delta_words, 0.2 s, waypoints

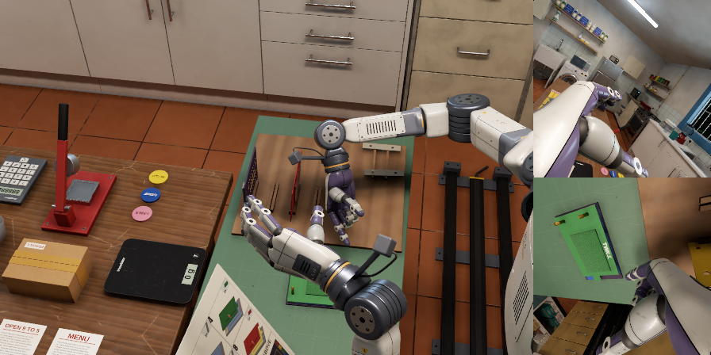R 151 1192 1027, 41 17 -89, -21 97 9, 72, tips 15 -12 123, 15 106 124, 6 44 75, -10 41 66, -21 39 60. L -2 817 748, -19 11 98, 93 34 14, 96, tips 15 12 123, 21 -106 124, 4 -106 125, -13 -107 122, -28 -104 102. Base. Camera 1304, -3 71 71, 100 4 0

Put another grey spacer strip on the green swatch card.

R right 6 up 3 away 16 tipaway 6 cw 2 tipleft 1 close 21t500516500i500488502m500500500r500500500l500500500 L right 0 B500500500
